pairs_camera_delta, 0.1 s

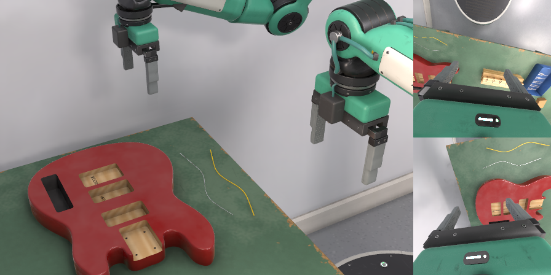R -137 -128 1223, 1 83 56, 49 49 -72, 110. L 207 26 912, 1 83 56, 49 49 -72, 110. Base. Camera 802, -1 -83 -56

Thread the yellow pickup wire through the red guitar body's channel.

R: position x=+0 y=+0 z=+0 rotation rx=+0.0 ry=+0.0 rz=+0.1 | L: position x=+0 y=+0 z=+0 rotation rx=-0.1 ry=+0.0 rz=+0.1 | base forward=+46 left=+28 turn_left=-0.4
